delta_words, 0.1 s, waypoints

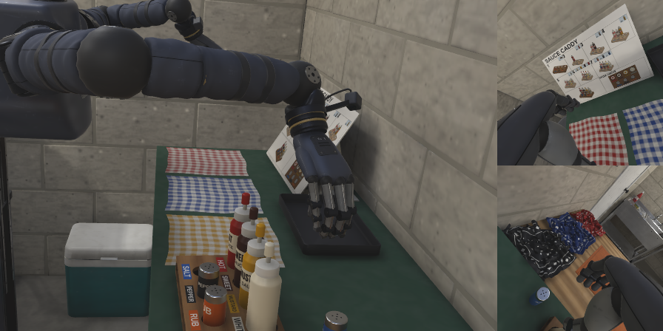R 153 355 796, 0 100 0, 44 1 -90, 57, tips 14 11 124, 21 83 126, 4 83 125, -13 84 122, -27 86 110. L -84 303 1610, 0 100 0, -89 0 -46, 96, tips 15 12 123, 21 -106 124, 4 -106 125, -13 -107 122, -28 -104 102. Base. Camera 605, 3 33 94, 100 -9 0

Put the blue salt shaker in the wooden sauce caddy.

R right 12 down 17 near 6 ccw 4 close 1t500500500i500500500m500500500r500500500l500500500 L right 0 tipaway 0 B500500500
